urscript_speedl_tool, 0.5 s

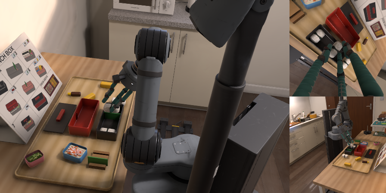R -84 738 937, -51 86 6, -85 -52 8, 41. Base. Camera 1672, 4 59 80, 100 -7 0

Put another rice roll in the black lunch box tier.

speedl(in_tool([0.028, -0.006, 0.020, -0.01, -0.01, 0.02]), a=5)
rq_move(175)
set_base([0.000, 0.000, 0.000])
